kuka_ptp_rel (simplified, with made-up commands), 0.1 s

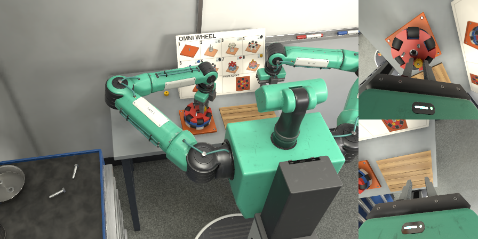R joints 97 40 -89 117 -83 93 -102, 495 -133 155, 1 0 -100, 0 -100 0, 35. L joints 100 40 -102 117 94 -81 125, 497 142 91, 0 0 -100, 76 -65 0, 27. Torso joints 564. Base. Camera -615 450 1362, 64 -11 -76, -17 -99 1

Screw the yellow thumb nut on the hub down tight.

R: PTP_REL {A1 -0.31, A2 0.05, A3 -0.21, A4 0.10, A5 -0.40, A6 -0.27, A7 0.02}
L: PTP_REL {A1 0.05, A2 -0.15, A3 -0.60, A4 -0.10, A5 -0.20, A6 0.49, A7 10.66}
SET_torso({t1 3.7})
